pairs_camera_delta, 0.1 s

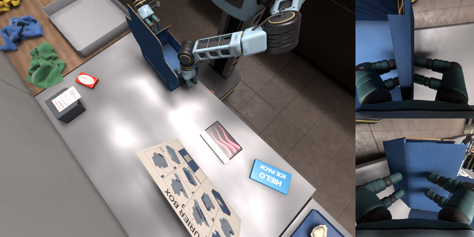R -110 -421 829, 43 76 48, 39 32 -86, 40, tips 19 -29 113, 19 28 112, -19 27 112, -19 -29 113. L 44 -191 842, 3 30 95, 59 77 -26, 3, tips 19 3 104, 19 -16 105, -19 -16 105, -19 3 102. Base. Camera 1577, -2 -31 -95

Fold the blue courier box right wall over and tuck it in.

R: position x=+13 y=+21 z=+10 rotation rx=+7.6 ry=-5.5 rz=+1.6 grip=+1 thumb thumb_x=+0 thumb_y=+0 thumb_z=+0 index index_x=+0 index_y=+1 index_z=+1 middle middle_x=+0 middle_y=+2 middle_z=+1 ring ring_x=+0 ring_y=+0 ring_z=+0 | L: position x=+1 y=+1 z=+7 rotation rx=+0.0 ry=+0.4 rz=+0.0 grip=-3 thumb thumb_x=+0 thumb_y=-5 thumb_z=-3 index index_x=+0 index_y=+10 index_z=-7 middle middle_x=+0 middle_y=+12 middle_z=-8 ring ring_x=+0 ring_y=-10 ring_z=-5 | base forward=+0 left=+0 turn_left=+0.0
